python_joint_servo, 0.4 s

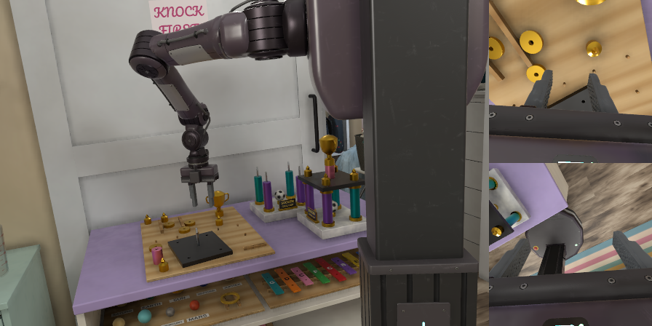R joints 120 46 -112 121 -79 17 163, 407 -176 336, 0 0 -100, 0 -100 0, 110. L joints 90 73 -126 84 -54 3 -85, 412 491 95, 1 0 -100, -13 -99 0, 46. Torso joints 816. Base. Camera -740 181 459, 97 14 -21, 12 -99 -9
right.servo_j([2.097, 0.803, -1.959, 2.118, -1.385, 0.305, 2.844])
right.gripper.move(0.110)
left.servo_j([1.571, 1.276, -2.193, 1.475, -0.941, 0.054, -1.485])
left.gripper.move(0.046)
torso.move(0.816)
base.move(0.000, 0.000, 0.000)

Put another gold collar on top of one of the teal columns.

right.servo_j([2.097, 0.805, -1.960, 2.118, -1.385, 0.305, 2.843])
left.servo_j([1.440, 1.266, -2.223, 1.278, -0.798, 0.165, -1.599])
